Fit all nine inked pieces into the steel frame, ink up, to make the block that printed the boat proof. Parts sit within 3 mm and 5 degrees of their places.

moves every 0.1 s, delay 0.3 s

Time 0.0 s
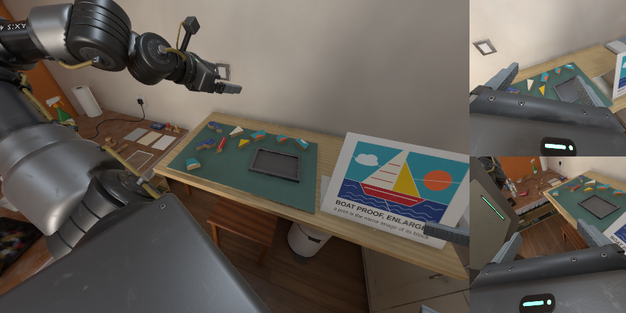C542 R558555266432541560566500575110e633509168 L495536380564536568562528427110e389509329

hold
R500498500 L500498500
R500493500e500493500 L500493500e500493500
R500486500e500486500 L500486500e500486500
R500479500e500479500 L500478500e500479500
R500473499e499476499 L500473499e500475498
R500471500e499474498 L500471499e500473497
R500472500e499475499 L500473500e500474498
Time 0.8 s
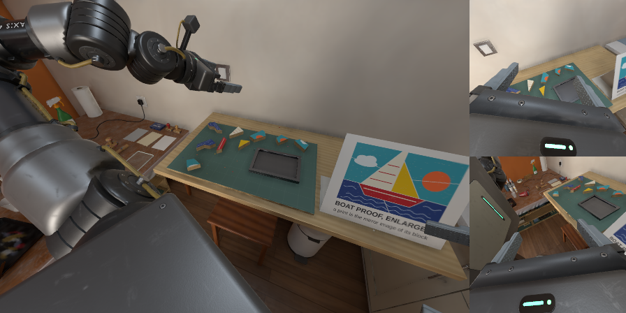C542 R558554266432541560566500575110e633508168 L495536380564536568562528427110e389509328

R500477500e500477500 L500477500e500477500
R500478500e500478500 L500478500e500478501
R500478500e500477500 L500477500e500477500
R500477500e500477500 L500476500e500477500
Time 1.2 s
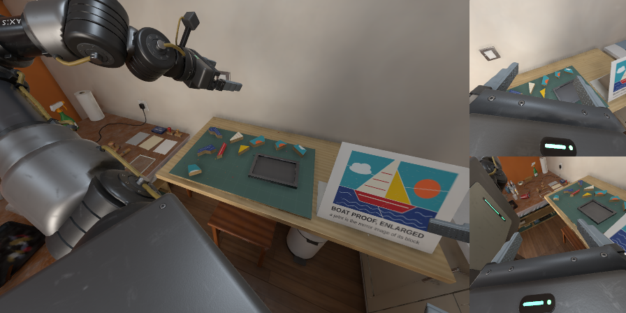C542 R558553266432541560566500575110e632508168 L495534380564536568562528427110e389508328

R500477499e500477500 L500476500e500476500
R500477499e501477500 L500477499e500477501
R500476500e500476500 L500476500e500476500
R500477500e500476500 L500477500e500477500
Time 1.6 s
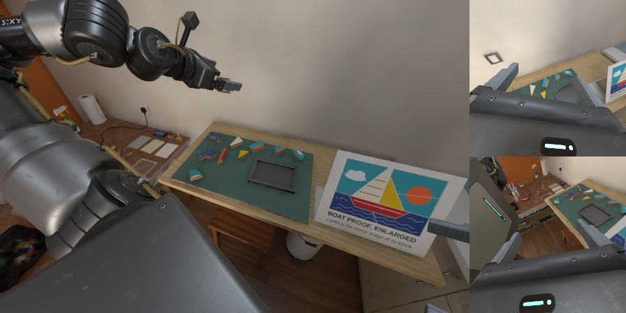C542 R558553266432541560566500575110e632507168 L495534380564536568562528427110e389507328

R500477500e500477500 L500477500e500477500
R500479500e501478501 L500479500e500478501
R500483500e502479503 L500483500e500481504
R500490500 L500490500
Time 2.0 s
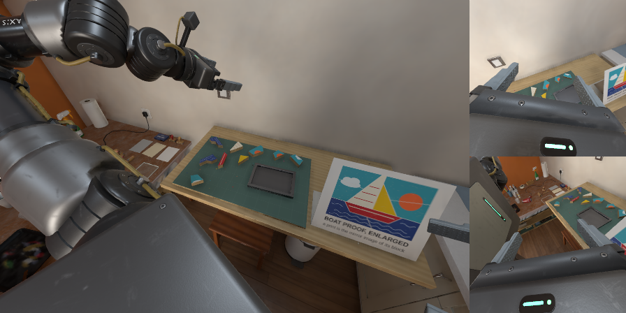C542 R558553266432541560566500575110e632507168 L495534380564536568562528427110e389507328

hold
hold
hold
hold
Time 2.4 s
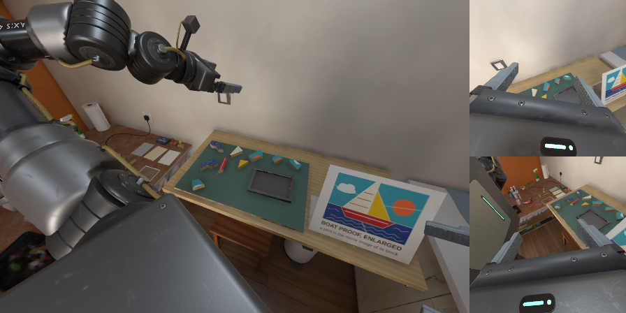C542 R558555266432541560566500575110e633509168 L495536380564536568562528427110e389509329

hold
B504500499
B516500495
B531500491
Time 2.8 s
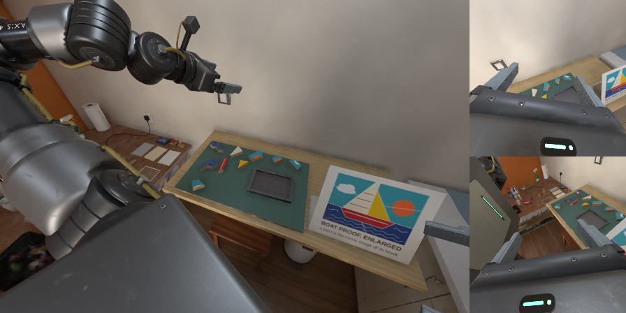C542 R558555266432541560566500575110e633508168 L495536380564536568562528427110e389509329

B546499486
B555499483
B560499483
B560499484
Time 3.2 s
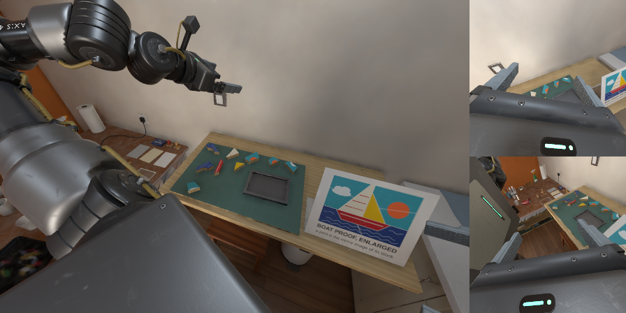C542 R559554266432541561566499575110e635509170 L496535380564535568562528427110e391509330

B554499484
B543499487
B531500492
B514500497
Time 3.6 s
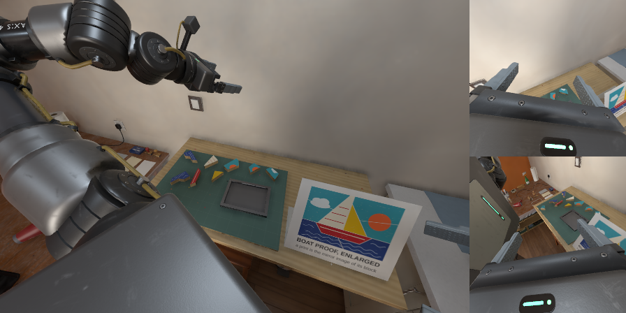C543 R558555266431541560566501575110e631508167 L495536380564537568562528427110e388509327

hold
hold
hold
hold
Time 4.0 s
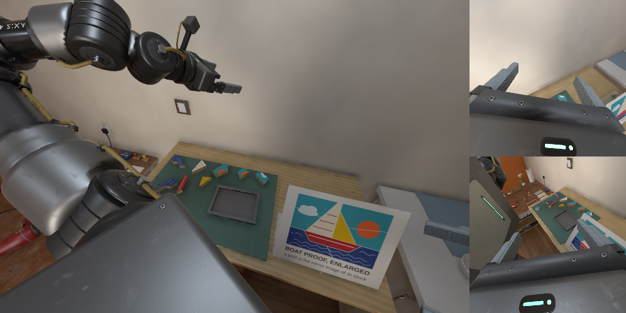C542 R558555266431541560566501575110e632508168 L495536380564536568562528427110e389509328

hold
hold
hold
hold
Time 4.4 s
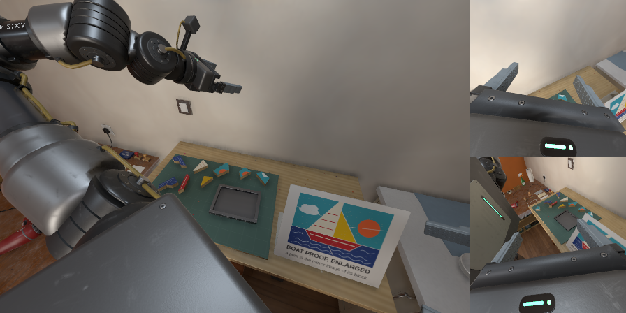C542 R558554266432541560566500575110e633508168 L495536380564536568562528427110e389509329

hold
L498498499497499498460
L499499501493497497460
L497503503488495494460
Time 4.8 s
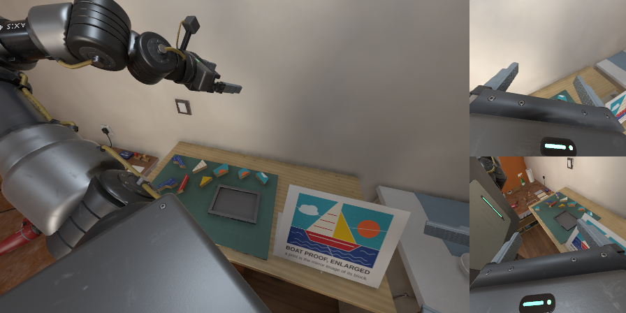C542 R558554266432541560566500575110e633508168 L495536380564536568562528427110e389509329

L495508503484492492460
L492513503478489489472
L490517503475486488500
L489521503472484487500
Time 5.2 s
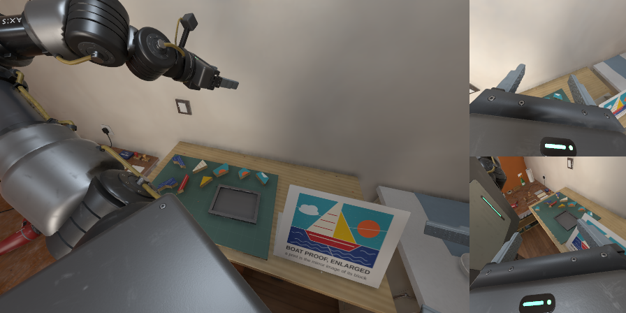C542 R558555266432541560566500575110e632508168 L494538381562542566569510429064e389507327

L489524503472483487500
L490525504473482488500
L490526504473481488500
L489526504474480489500
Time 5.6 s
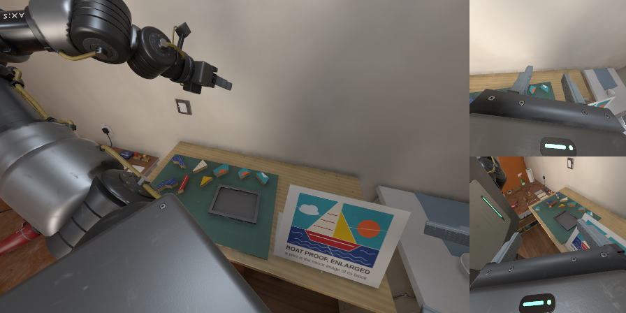C542 R558554266432541560566500575110e633508168 L490544382558553562580479444058e390505326

L488527503474479489500
L488527503475478490500
L489528503475477490500
L490529503476476491500
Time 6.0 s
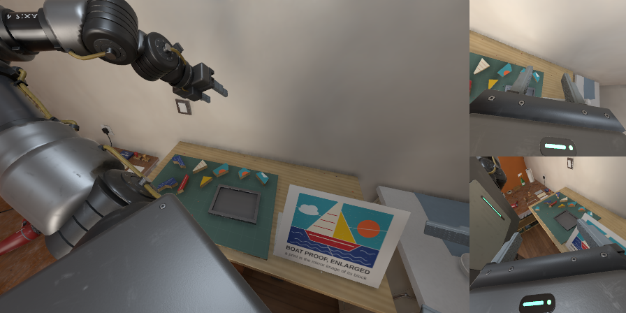C542 R558554266432541560566500575110e633508168 L486554383552565555585452477058e391504328

L490530503477476492500
L489530503478475493500
L488530503478474494500
L488531503479473494500
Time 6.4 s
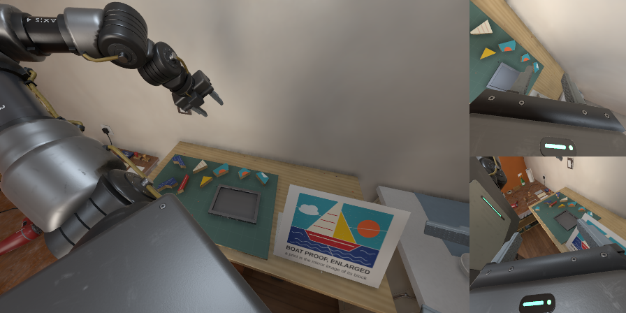C542 R558554266432541560566500575110e633508168 L482566385543577546577441525058e394504331

L489532503479473495500
L489533503480472495500
L489534503481471496500e513503515
L488535503482470497500
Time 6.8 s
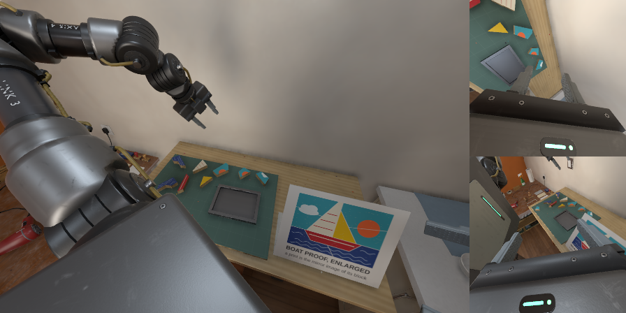C542 R558554266432541560566500575110e633508168 L478577386536585539560447560058e397505336

L488536502482470498500
L489536502483469499500
L489538502484469500500
L489540503485469501500
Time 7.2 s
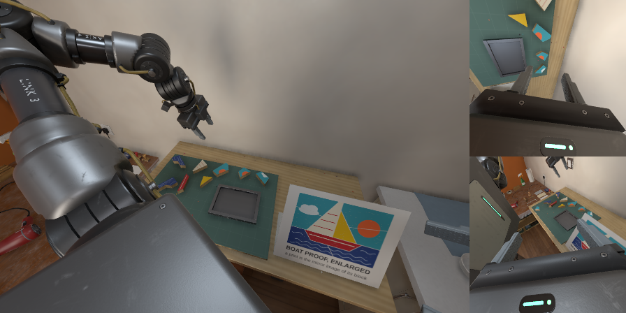C542 R558554266432541560566500575110e633508168 L474590387527592529529464589058e402507342

L488541503486469501500
L488543503487468502500
L488547502487468503500
L489551502488468504500
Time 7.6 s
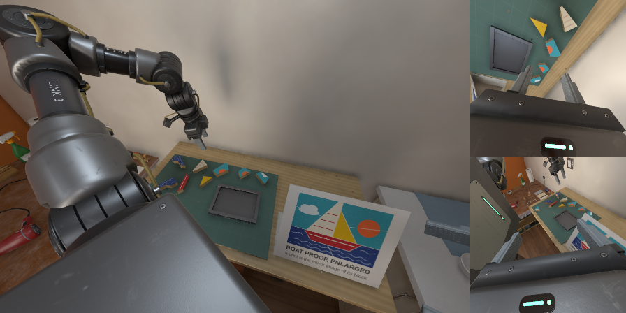C542 R558554266432541560566500575110e632508168 L470605388517597518490483598058e408513350

L489554502489469504500
L490558502491471505500
L491559502493475505500
L493555501495481504500
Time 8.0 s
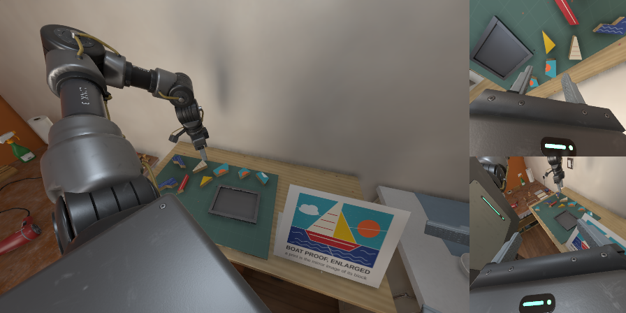C542 R558554266432541560566500575110e633508168 L466623389507600507451497587058e416521358

L495546501497488502500
L498534500499494501500
L499525500
L500515499
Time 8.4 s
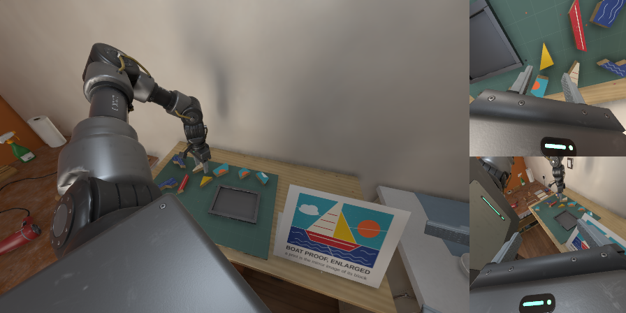C542 R558554266432541560566500575110e632508168 L463644389500600500429500571058e426530365

L500509500
L500505500
L500503500
hold
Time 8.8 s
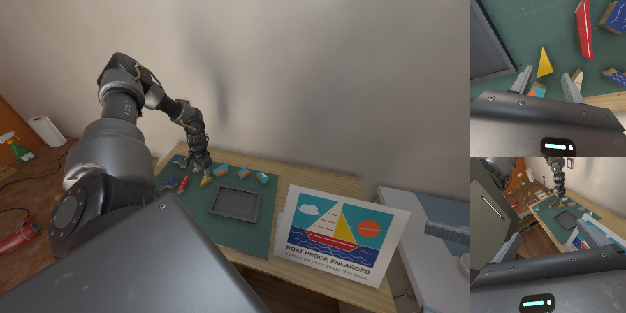C542 R558554266432541560566500575110e633508168 L462652390500600500428500569058e429534368

hold
hold
L500500500
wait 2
L502505501
